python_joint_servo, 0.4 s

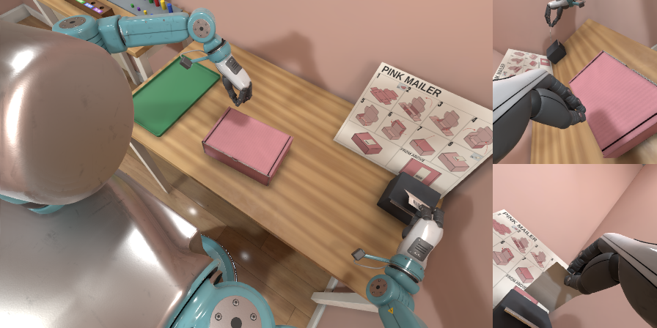R joints 74 88 -115 105 -74 -60 157, 499 -492 973, 88 -7 -47, 47 -4 88, 0, tips 15 42 124, 21 53 125, 5 52 125. L joints 85 32 -79 83 102 -64 -40, 527 74 966, 1 0 -100, -8 100 0, 0, tips 15 -42 124, 21 -52 126, 4 -50 125. Torso joints 303. Base. Camera 112 -226 1553, 39 24 -89, 56 -83 2
right.servo_j([1.296, 1.538, -2.003, 1.833, -1.287, -1.053, 2.741])
right.gripper.move(0.000)
right.move_thumb(0.015, 0.042, 0.124)
right.move_index(0.021, 0.053, 0.125)
right.move_middle(0.005, 0.052, 0.125)
left.servo_j([1.488, 0.553, -1.377, 1.451, 1.777, -1.109, -0.703])
left.gripper.move(0.000)
left.move_thumb(0.015, -0.042, 0.124)
left.move_index(0.021, -0.052, 0.126)
left.move_middle(0.004, -0.050, 0.125)
torso.move(0.303)
base.move(0.000, 0.000, 0.000)

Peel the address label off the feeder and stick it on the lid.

right.servo_j([1.235, 1.445, -1.976, 2.083, -1.152, -1.193, 2.427])
right.move_thumb(0.016, 0.051, 0.120)
right.move_index(0.020, 0.045, 0.122)
right.move_middle(0.005, 0.047, 0.123)
left.move_thumb(0.015, -0.045, 0.123)
left.move_index(0.021, -0.049, 0.124)
left.move_middle(0.004, -0.049, 0.125)
